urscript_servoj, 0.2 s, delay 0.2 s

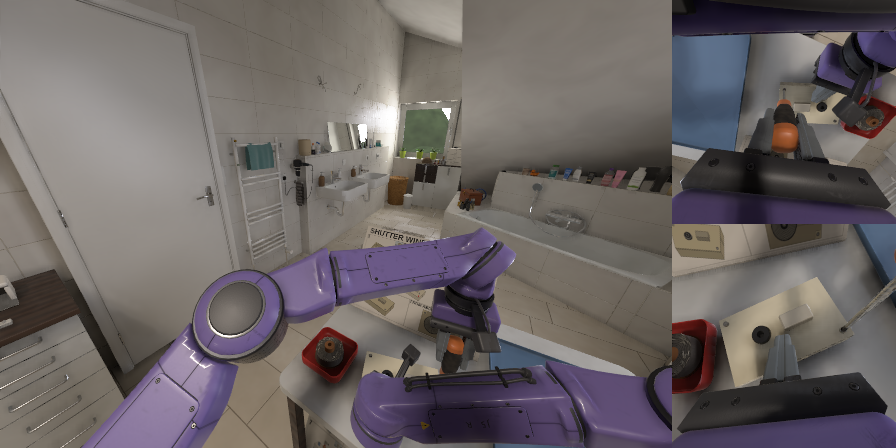R joints 106 18 69 116 24 108 86, 486 -40 56, 65 -21 -73, -32 -95 -1, 0. L joints 120 -9 77 59 88 112 -162, 475 -122 206, 0 -1 -100, 19 98 -1, 29. Torso joints 686. Base. Camera 136 21 590, 90 21 -37, 23 -97 0
servoj([1.8580, 0.3223, 1.2032, 2.0314, 0.4217, 1.8775, 1.5005]) # right
rq_move(255) # right
servoj([2.0970, -0.1610, 1.3495, 1.0269, 1.5443, 1.9462, -2.8313]) # left
rq_move(177) # left
set_torso([0.686])
set_base([0.000, 0.000, 0.0000])

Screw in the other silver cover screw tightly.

servoj([1.8382, 0.3238, 1.1964, 2.0178, 0.4266, 1.8622, 1.4980]) # right
servoj([2.1082, -0.1824, 1.3427, 0.9934, 1.5378, 1.9701, -2.5622]) # left
rq_move(255) # left
set_torso([0.685])
set_base([0.000, 0.000, -0.0002])
